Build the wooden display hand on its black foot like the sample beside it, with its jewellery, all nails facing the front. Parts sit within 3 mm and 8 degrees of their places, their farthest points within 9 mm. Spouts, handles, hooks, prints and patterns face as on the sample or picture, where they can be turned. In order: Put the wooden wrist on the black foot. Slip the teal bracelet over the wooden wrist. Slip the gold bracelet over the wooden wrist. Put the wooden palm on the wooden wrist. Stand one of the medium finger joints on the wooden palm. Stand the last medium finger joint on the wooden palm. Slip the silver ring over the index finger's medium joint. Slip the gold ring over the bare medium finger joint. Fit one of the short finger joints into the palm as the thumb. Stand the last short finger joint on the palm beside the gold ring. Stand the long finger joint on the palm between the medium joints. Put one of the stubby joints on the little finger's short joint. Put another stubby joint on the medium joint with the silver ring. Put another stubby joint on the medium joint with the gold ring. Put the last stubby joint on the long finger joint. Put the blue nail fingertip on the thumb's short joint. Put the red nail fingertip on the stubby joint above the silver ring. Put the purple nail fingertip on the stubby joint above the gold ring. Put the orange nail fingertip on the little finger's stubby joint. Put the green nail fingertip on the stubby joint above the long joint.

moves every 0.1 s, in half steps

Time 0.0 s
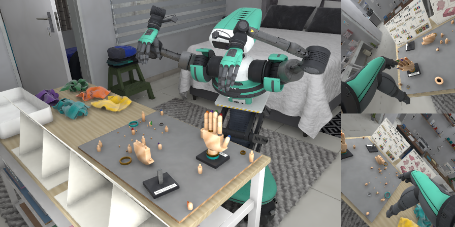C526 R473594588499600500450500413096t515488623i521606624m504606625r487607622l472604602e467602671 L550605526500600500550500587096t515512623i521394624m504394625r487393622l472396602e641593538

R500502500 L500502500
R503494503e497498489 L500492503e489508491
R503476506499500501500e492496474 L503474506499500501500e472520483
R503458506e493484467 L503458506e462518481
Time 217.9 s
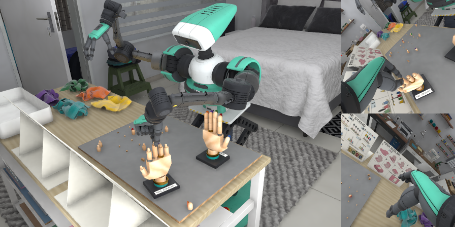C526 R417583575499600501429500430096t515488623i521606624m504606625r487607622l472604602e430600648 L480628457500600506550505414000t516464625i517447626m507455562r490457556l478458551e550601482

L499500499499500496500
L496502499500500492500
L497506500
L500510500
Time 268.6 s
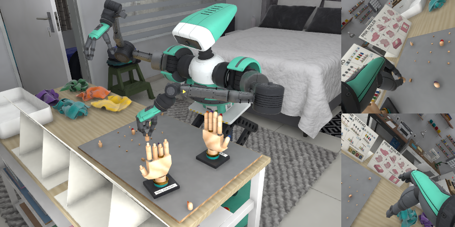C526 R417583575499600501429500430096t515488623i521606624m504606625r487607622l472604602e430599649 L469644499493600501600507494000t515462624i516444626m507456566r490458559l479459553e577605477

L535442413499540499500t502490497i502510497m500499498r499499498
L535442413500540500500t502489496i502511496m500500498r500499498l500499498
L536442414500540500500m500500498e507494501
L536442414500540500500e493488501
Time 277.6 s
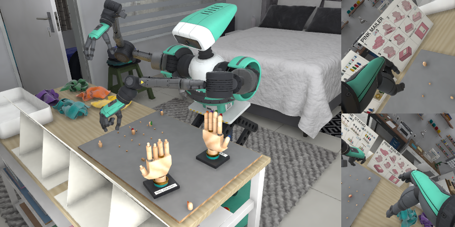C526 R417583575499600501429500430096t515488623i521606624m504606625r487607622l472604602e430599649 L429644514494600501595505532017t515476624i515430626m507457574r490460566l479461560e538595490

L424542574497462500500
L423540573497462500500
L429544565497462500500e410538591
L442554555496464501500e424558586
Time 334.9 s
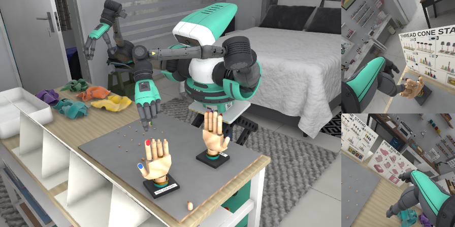C526 R417583576499600501429500430096t515488623i521606624m504606625r487607622l472604602e430599649 L474610455503600496484504599023t515480625i515426626m506457575r490460566l478461559e553570495

L518490530503540500500
L521508536501540499500
L521518536501538499500
L520526534503538500500e555520476
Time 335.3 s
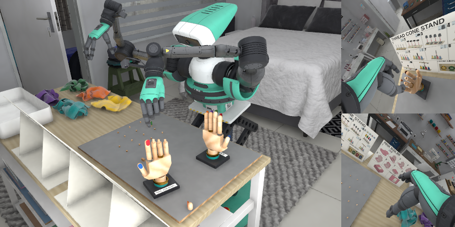C526 R417583576499600501429500430096t515488623i521606624m504606625r487607622l472604602e430599649 L478610462503600496516503599024t515480625i515426625m506457575r490460566l478461559e565570492

L521528533503538500500e554528475
L520530531503540500500e552526479
L517528534503540500500
L515528535503540500500
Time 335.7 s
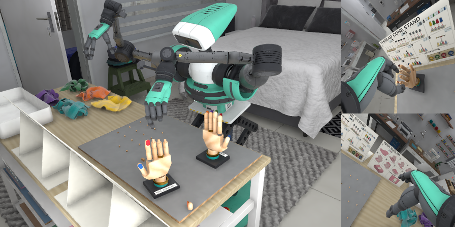C526 R417583575499600501429500430096t515488623i521606624m504606625r487607622l472604602e430599649 L482615468502600497540502592024t515480625i515426625m506457575r490460566l478461559e577575487

L515530535504538499500
L514530534504538499500
L511530534504538501500
L511530534503540503500
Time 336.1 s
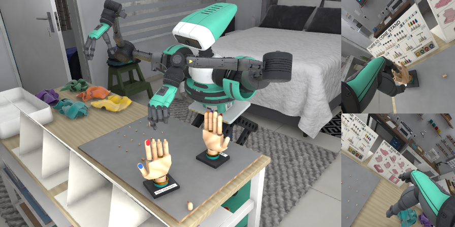C526 R417583575499600501429500430096t515488623i521606624m504606625r487607622l472604602e430599649 L485622476501600499567500575024t515480625i515426625m506457575r490460566l478461559e585581485

L511530534501540501500e533520496
L510530535503540500500
L507528535503538500500
L505530537503538500500
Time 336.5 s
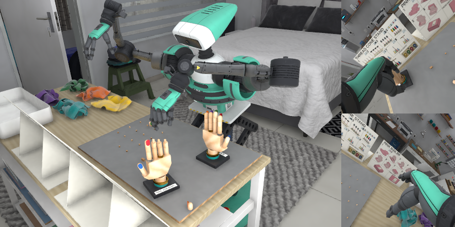C526 R417583576499600501429500430096t515488623i521606624m504606625r487607622l472604602e430599649 L486628483501600499585500553024t515480625i515426625m506457575r490460566l478461559e591586483

L504530535501538501500
L504532535501540501500
L503530534501540501500
L501530535501538501500
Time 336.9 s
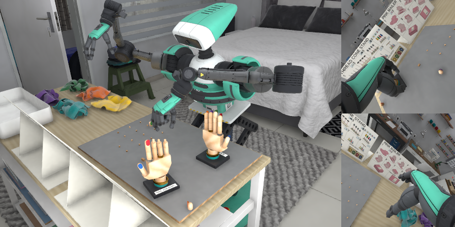C526 R417583576499600501429500430096t515488623i521606624m504606625r487607622l472604602e430599649 L487633491500600500596500526024t515480625i515426625m506457575r490460566l478461559e594591482

L498530535503538503500e504510499
L497530537503538503500
L497530537501538501500
L495530535501540501500
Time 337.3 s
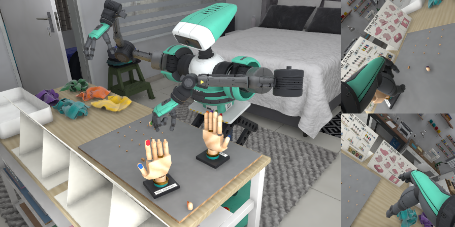C526 R417583576499600501429500430096t515488623i521606624m504606625r487607622l472604602e430599649 L486639498499600501600501499024t515480625i515426625m506457575r490460566l478461559e594594481

L494530534501540501500
L493528535501538501500
L493530535501538501500
L490530535501540501500
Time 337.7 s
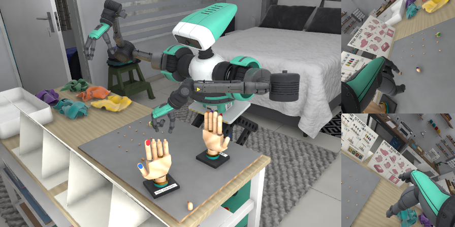C526 R417583576499600501429500430096t515488623i521606624m504606625r487607622l472604602e430599649 L484645506499600502596502471024t515480625i515426625m506457575r490460566l478461559e591597480

L488530534501540501500e470508493
L488528534501538501500e469504494
L488528534501538504500e465508495
L486528534501538504500
